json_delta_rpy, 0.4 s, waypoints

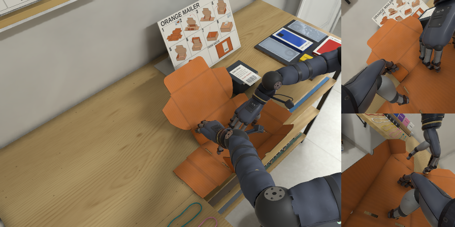R 484 -57 866, 2 1 -100, 41 91 2, 84, tips 13 -4 124, 21 96 125, 4 95 125, -13 97 121, -28 98 106. L 574 75 912, 13 -10 -99, -77 61 -16, 83, tips 15 3 124, 21 -95 126, 4 -96 125, -12 -97 122, -28 -97 106. Base. Camera 406 742 1855, 29 -58 -76, -89 -45 0

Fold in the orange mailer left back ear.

{"right": {"position": {"x": -2.1, "y": -2.7, "z": -9.4}, "rotation": {"roll": 0.7, "pitch": 0.2, "yaw": 0.0}, "grip": 0.86, "thumb": {"thumb_x": 1.9, "thumb_y": 2.2, "thumb_z": 0.0}, "index": {"index_x": 0.0, "index_y": -0.1, "index_z": 0.0}, "middle": {"middle_x": -0.1, "middle_y": 1.0, "middle_z": 0.2}, "ring": {"ring_x": 0.0, "ring_y": -0.2, "ring_z": 0.0}, "little": {"little_x": 0.4, "little_y": 0.0, "little_z": 0.0}}, "left": {"position": {"x": 9.4, "y": -18.1, "z": -18.6}, "rotation": {"roll": -1.8, "pitch": -2.2, "yaw": 0.1}, "thumb": {"thumb_x": 0.1, "thumb_y": 0.0, "thumb_z": 0.0}, "index": {"index_x": 0.6, "index_y": -0.8, "index_z": -0.2}, "middle": {"middle_x": 0.0, "middle_y": -0.1, "middle_z": 0.0}, "ring": {"ring_x": 0.0, "ring_y": 0.4, "ring_z": 0.0}, "little": {"little_x": 0.0, "little_y": -0.2, "little_z": 0.3}}, "base": {"forward": -0.1, "left": 0.0, "turn_left": 0.0}}
